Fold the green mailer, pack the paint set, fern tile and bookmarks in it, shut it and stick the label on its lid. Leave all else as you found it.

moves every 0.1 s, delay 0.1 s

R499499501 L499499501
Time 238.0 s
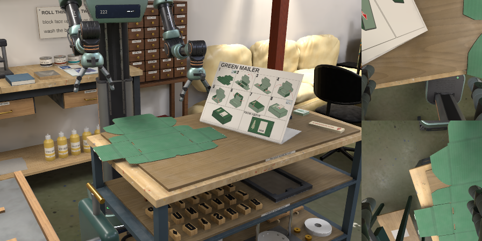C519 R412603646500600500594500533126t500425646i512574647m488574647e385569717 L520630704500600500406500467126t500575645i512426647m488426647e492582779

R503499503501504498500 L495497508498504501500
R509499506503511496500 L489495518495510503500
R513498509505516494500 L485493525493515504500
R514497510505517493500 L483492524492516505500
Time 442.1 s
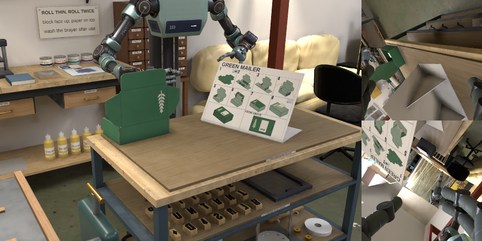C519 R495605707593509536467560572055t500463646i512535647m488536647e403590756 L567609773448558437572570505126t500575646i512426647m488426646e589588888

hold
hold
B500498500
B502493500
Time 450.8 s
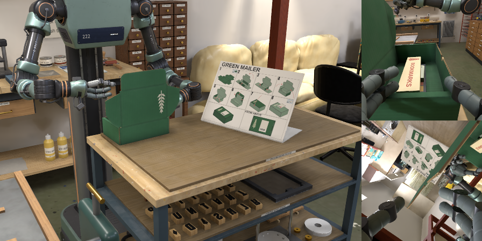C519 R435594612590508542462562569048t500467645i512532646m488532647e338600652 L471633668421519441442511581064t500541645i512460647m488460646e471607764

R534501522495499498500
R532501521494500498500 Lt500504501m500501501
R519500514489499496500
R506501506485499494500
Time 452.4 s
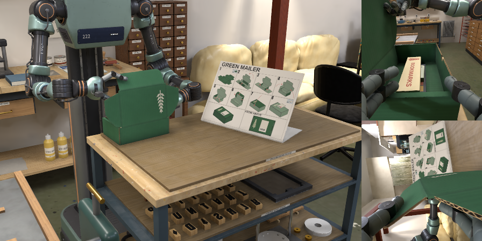C519 R445598625590508543493600496049t500466646i512532647m488532647e348607663 L472633668421519441442511581064t500541646i512460647m488459647e471607764

R497508501480499491500 Lt500505500
R497511501481499492500
R497515501481499492500t500502499 Lt500506500
R497521500483499493500t500503499i500504500
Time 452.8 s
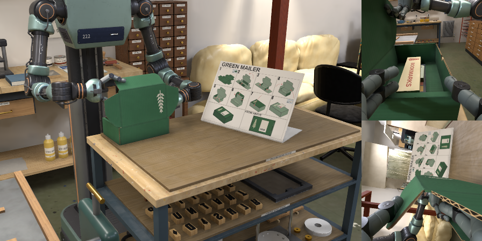C519 R444601627590508543505596471047t500465646i512527646m488532647e346607665 L471633668421519442443511581064t500541645i512460647m488459646e471607764

R499528498492500498500t500504499i500508501 Lm500501501
R502531496503500502500t500505499i500510501
R502522497505500503500t500507499i500510501
R502511498t500504499i500502500m500499499
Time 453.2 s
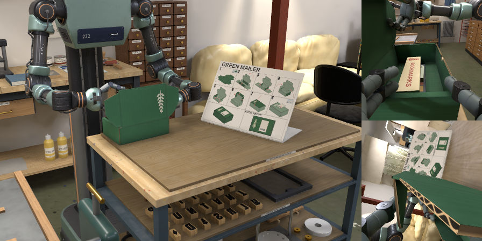C519 R443610627590508543508593465052t500462646i512530646m488532647e346608667 L471633668421519442443511581065t500541645i512460647m488459647e471607764

R501505498t500508498i500494499m500495499 Lt500506500
R501503498501500501500t500514497i500488498m500491498 Lm500501500
Rt500521495i500485497m500487497 Lt500506500
Rt500518496i500490498m500491498
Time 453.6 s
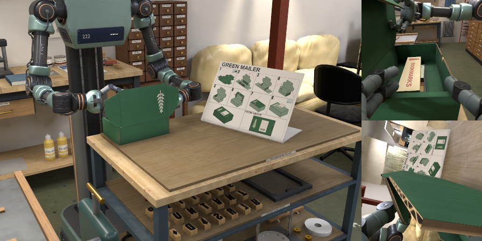C519 R443611626590508543508594466042t500466645i512524645m488526645e347608667 L472633668421519442443511581065t500542645i512460647m488460647e471607764

Rt500498501i500511502m500508502
Rt500492503
Rt500495503i500509502m500507502
R501492500497500499500t500493501i500508501m500507501
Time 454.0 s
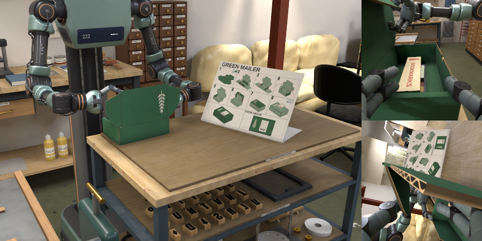C519 R443611626590508543508594466046t500466646i512529646m488529646e347608667 L472633667421519442443511581065t500542645i512460647m488460647e471607764

R500479501492499497500t500495500i500505500
R501474501497500499500
R503477499507501503500
R504484498514501506500t500501500i500501500
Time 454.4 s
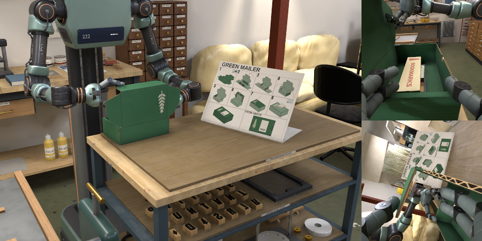C519 R443604626590509542509592462057t500460646i512534647m488534647e345607666 L472633667421519442443511581065t500542645i512460647m488460646e471607764

R504488497517501508500t500502499
R503492498517502508500t500503499
R502493498516502507500t500503500
R499494496516501507500t500502500 Lm500499500
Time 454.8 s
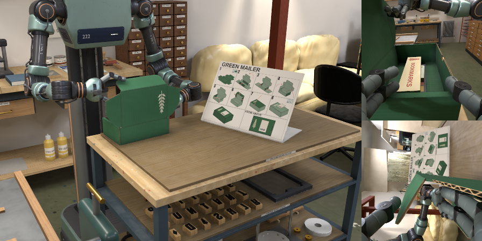C519 R444599626590509542498599485055t500462645i512535647m488534647e346607664 L472633667421519442443511581065t500542645i512460647m488460646e471607764

R495494492516501507500
R488495488516501508500 Lt500505501
R480496483515502507500
R473497478512501506500 Lm500499501
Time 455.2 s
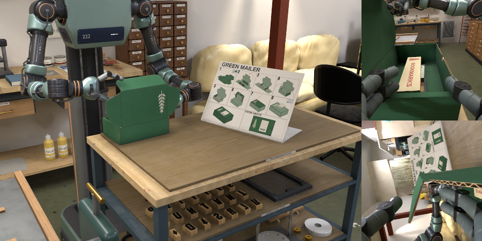C519 R440597622590509543487599508054t500464646i512535647m488534647e344605661 L472633667421519442443511581065t500542646i512460647m488460646e471607764

R468498475508501504500 Lt500504500
R464498473505501502500
R464500474
R475500482
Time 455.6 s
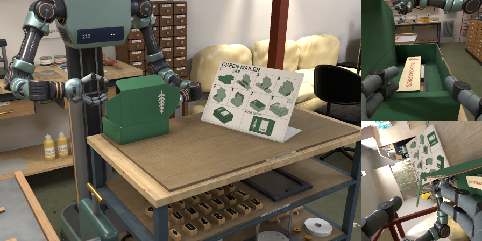C519 R426596611590509542482597518054t500464646i512535647m488534647e331599653 L472633668421519442443511581065t500542646i512460647m488459647e471607764

R489500491
hold
hold
Lm500500499
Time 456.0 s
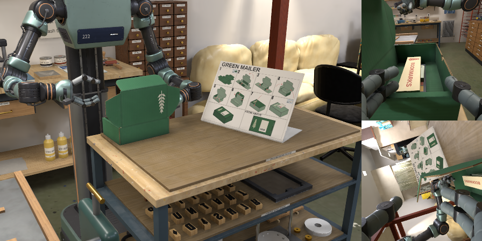C519 R421596608590508542482597518054t500464646i512535647m488534647e326596649 L472633668421519442443511581065t500542646i512460647m488459647e471607764

hold
hold
R502501499
hold
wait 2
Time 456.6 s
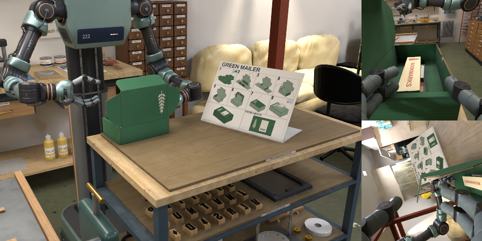C519 R422596607590508542482597518054t500464646i512535647m488534647e327596649 L471633668421519442443511581065t500542646i512460647m488460646e471607764

R502503497493497499500t500501500i500499500m500499500 Lm500500501
R504505494486495498500t500507499i500495499m500494499
R505506493482494497500t500503500i500498500m500498500 Lm500500501
R505506493482494497500t500507499i500494499m500494499
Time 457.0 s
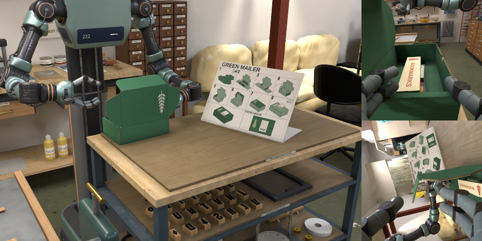C519 R422598606588512545484599505048t500467645i512532646m488532647e330596648 L471633668421519442443511581065t500542645i512460647m488459647e471607764

R504506493482494497500t500499500i500500501m500501500
R504506493482494497500i500501500
R504507493482494497500
R504506493482494497500i500501500
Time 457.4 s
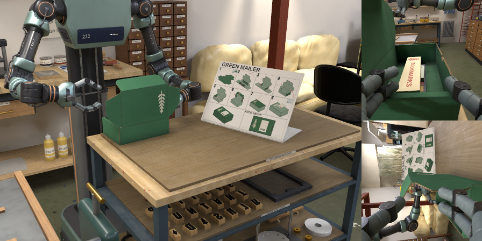C519 R423600603585520549490597478046t500468645i512531647m488531646e335596644 L472633668421519442443511581065t500542645i512460647m488460647e471607764

R504506493482494497500
R504506493482495497500
R504506493482494497500
R504506493482494497500 Lt500504500
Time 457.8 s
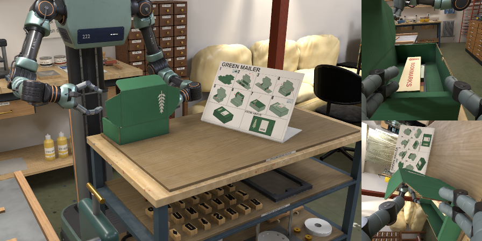C519 R425603600582528549498588453048t500467645i512532647m488532647e340595641 L472633667421519442443511581065t500542645i512460647m488460647e471607764

R504506493482494497500
R504506494482494497500
R504506494482494497500 Lm500499499
R504506493482495497500
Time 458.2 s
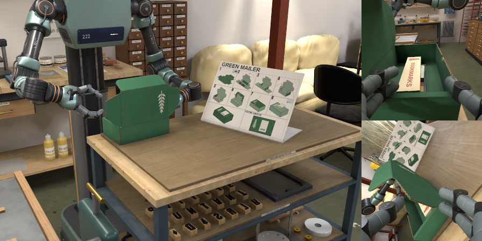C519 R426606597579537548507573432048t500467645i512532647m488532647e343594639 L472633667421519442443511581065t500542645i512460647m488460647e471607764

R504506493483495497500
R504506494483494497500
R504506494482494497500
R504506494482494497500
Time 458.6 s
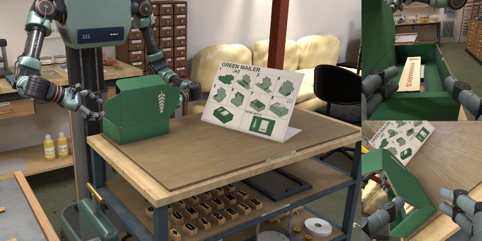C519 R427609594577545544517553417048t500467645i512532647m488532647e346594638 L471633667421519442443511581065t500542645i512460647m488460646e471607764

R504506494482495497500 Lm500499501
R504506494482495497500
R504506495482494497500
R504506495482494497500
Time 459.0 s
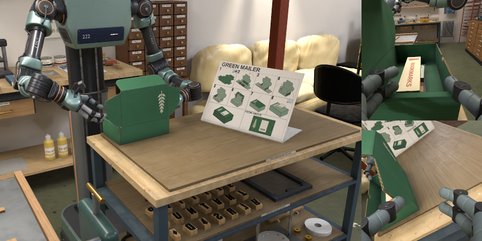C519 R428612592577552538526529408048t500467645i512532647m488532647e347594639 L471633667421519442443511581065t500542645i512460647m488459647e471607764

R505507495482494497500
R505507496483494497500
R507506497482494497500
R511506500483495497500 Lt500503500
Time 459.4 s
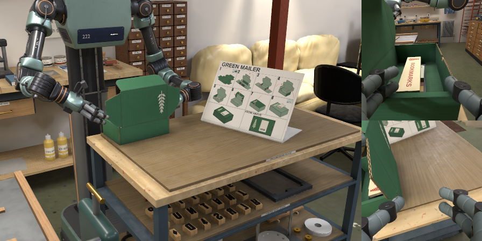C519 R430615589576557531535503406048t500467645i512532647m488532647e348595640 L471633667421519442443511581065t500542645i512460647m488459647e471607764

R520505511486496498500
R526503519490497498500 Lt500503501m500500501
R519501516
hold
